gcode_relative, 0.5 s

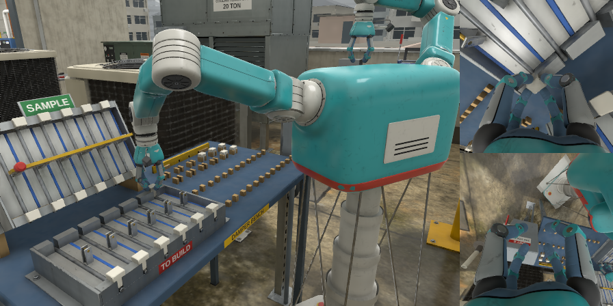R 270 -197 397, 1 0 -100, 0 100 0, 40, tips 0 -27 123, 26 0 123, 0 26 123, -26 0 123. L 242 593 76, -1 -1 -100, -51 86 0, 25, tips 0 19 123, 16 0 124, 0 -20 124, -17 0 123. Base. Camera -651 765 488, 85 -40 -34, -43 -90 -1

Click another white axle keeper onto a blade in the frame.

T1 G91 G1 X0.0 Y0.0 Z0.0 A0.0 B0.0 C0.0 S40.3
T2 G91 G1 X34.0 Y-49.4 Z37.0 A0.0 B0.0 C0.0 S59.2
T2 M100 (thumb) 0.0 17.7 0.6
T2 M100 (index) 21.3 0.0 1.0
T2 M100 (middle) 0.0 -17.5 -0.2
T2 M100 (ring) -19.7 0.0 1.1
